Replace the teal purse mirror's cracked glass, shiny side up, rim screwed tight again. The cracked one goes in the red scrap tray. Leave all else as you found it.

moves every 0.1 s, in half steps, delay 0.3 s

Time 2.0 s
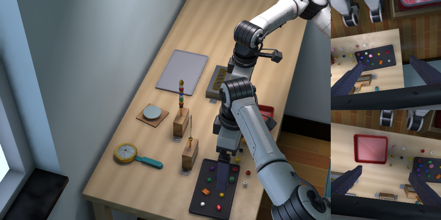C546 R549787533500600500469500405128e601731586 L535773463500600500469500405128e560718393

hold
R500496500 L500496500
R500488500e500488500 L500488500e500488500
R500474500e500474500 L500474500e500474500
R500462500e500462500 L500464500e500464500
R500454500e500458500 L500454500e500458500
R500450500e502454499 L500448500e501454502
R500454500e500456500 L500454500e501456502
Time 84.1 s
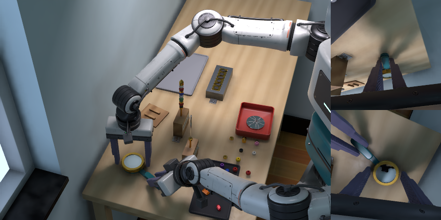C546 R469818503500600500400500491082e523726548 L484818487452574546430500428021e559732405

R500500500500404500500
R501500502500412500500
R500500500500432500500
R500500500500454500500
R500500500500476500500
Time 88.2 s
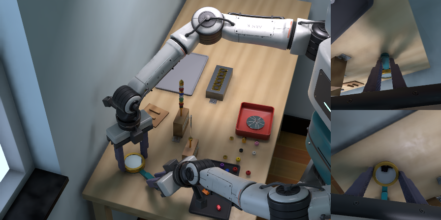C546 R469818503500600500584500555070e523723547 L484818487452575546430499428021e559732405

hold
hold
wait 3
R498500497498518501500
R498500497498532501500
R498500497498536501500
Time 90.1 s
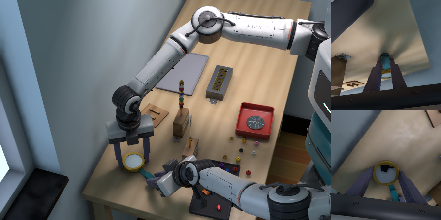C546 R469818503501600500597499524070e523721546 L484818487452574547430500429026e559732405

L500498497
L500490497
L502478496
L507458492
L513442487
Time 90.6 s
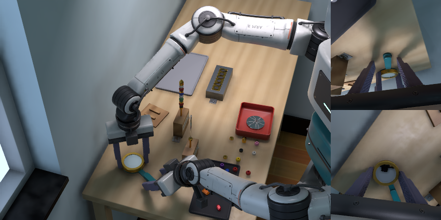C546 R468818503500600500597500524070e523721546 L484817487452574547430500429060e559732404

L516434485
L518434484
L515444486
L511456489
L508472494
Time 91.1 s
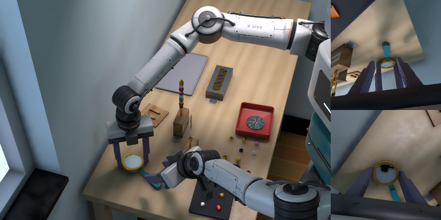C546 R468818503500600500597500524070e523721546 L488802484452574547430500428060e560720397

L505482496
hold
hold
hold
L500500500
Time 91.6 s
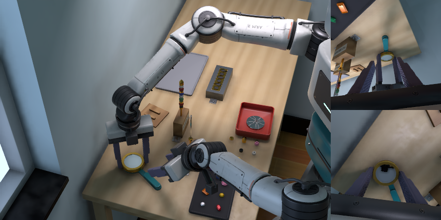C546 R468818503500600500597500524070e523721546 L490794482452574547430500429060e562715394

hold
R499500506500492500500
R497500512500482500500
R496500518500474500500
R494498522500468500500
R496498524500464500500
R494498522500466500500
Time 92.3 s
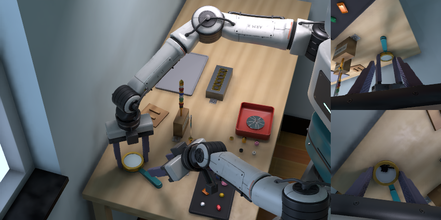C546 R468818505500600500595500532070e523722547 L490794482452574547430500429060e562715394

R495500516500476500500
R497500510500486500500
R499498506500492500500
hold
hold
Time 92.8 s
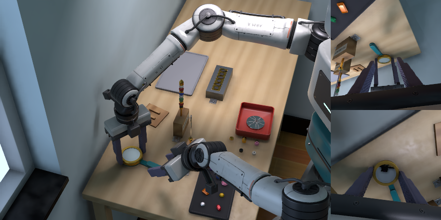C546 R467818510500600500582500557070e524723550 L490794482452574547430500429060e562715394

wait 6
R502498499500500500514
hold
hold
hold
hold
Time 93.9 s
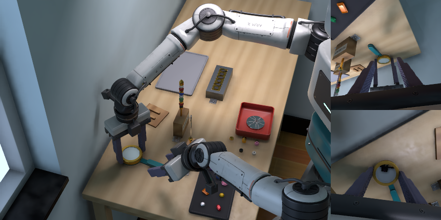C546 R467818510500600500581500559070e524722550 L490794482452574547430500429060e562715394

hold
R500494500
R500482500
R500460500
R500438500
R500430500
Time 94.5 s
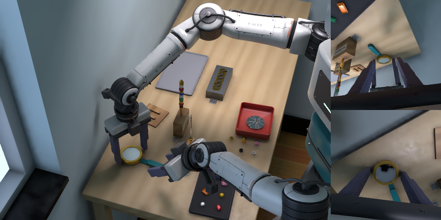C546 R467817511500600500581500559084e524722550 L490794482452574547430500429060e562715394

R501438502
R501452502
R500468500
R499484498
hold
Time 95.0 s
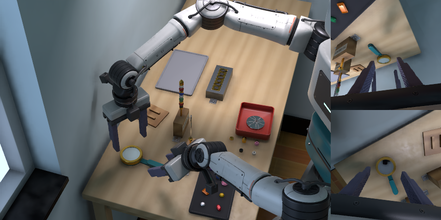C546 R467800511500600500581500559084e526714554 L490794482452574547430500429060e562715394

R500500500
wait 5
R500502500
hold
hold
hold
hold
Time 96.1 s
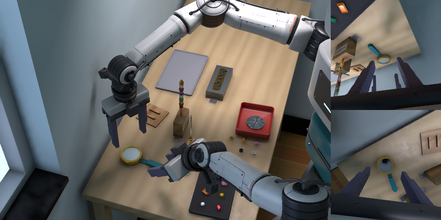C546 R467798511500600500581500559084e526713553 L490794482452574547430500429060e562715394

hold
hold
hold
hold
hold
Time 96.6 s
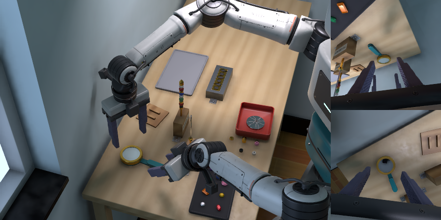C546 R467798511500600500581500559084e526713553 L490794482452574547430500429060e562715394

hold
hold
hold
hold
hold
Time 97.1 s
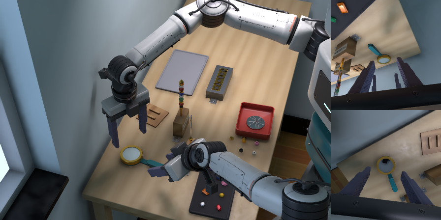C546 R467798511500600500581500559084e526713553 L490794482452574547430500429060e562715394

done
